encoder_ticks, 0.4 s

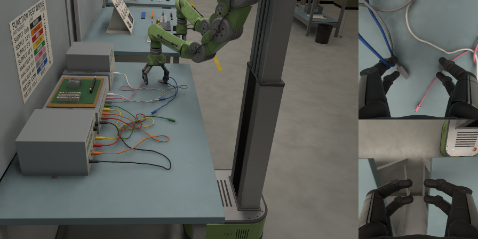R joints 64 -18 57 67 130 135 -24, 253 -545 86, 0 0 -100, -1 100 0, 20, tips 19 -18 131, 18 18 131, -18 18 130, -18 -18 131. L joints -48 20 12 66 139 121 21, 406 -166 28, 0 0 -100, 97 24 0, 85, tips 19 51 147, 18 -50 147, -18 -51 147, -18 50 147. Torso joints 819. Base. Camera 411 1590 781, -7 -87 -49, -100 5 5
2771,1846,2696,2812,3522,3583,1769,20,19,-18,131,18,18,131,-18,18,130,-18,-18,131,1501,2279,2185,2794,3625,3424,2282,85,19,51,147,18,-50,147,-18,-51,147,-18,50,147,819,0,0,2048

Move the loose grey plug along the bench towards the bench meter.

2771,1846,2696,2812,3523,3583,1770,20,19,-18,131,18,19,131,-18,18,130,-18,-19,131,1492,2260,2213,2818,3593,3477,2259,85,19,50,147,18,-51,147,-18,-51,147,-18,51,147,819,0,0,2048
